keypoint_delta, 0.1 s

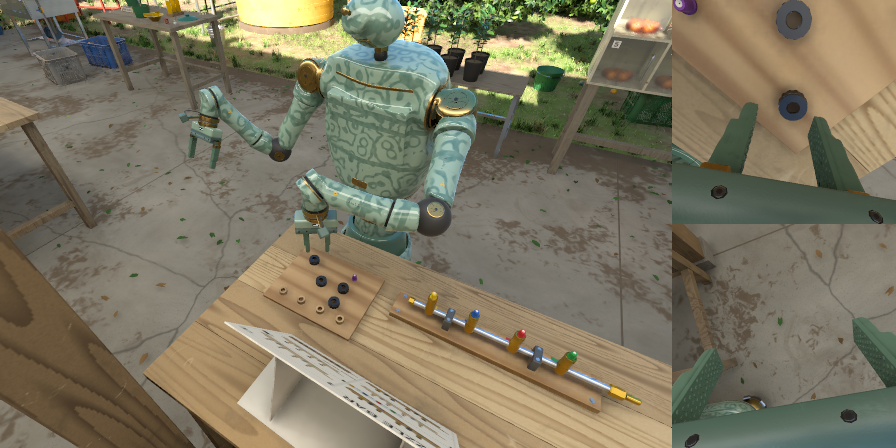R -477 649 1062, -29 88 -38, -80 0 60, 110. L -55 710 690, 0 100 0, -100 0 -4, 44. Base. Camera 791, 0 67 74, 100 0 0

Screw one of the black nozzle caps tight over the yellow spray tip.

R500500500 L490515506497500501497502503 B500500500
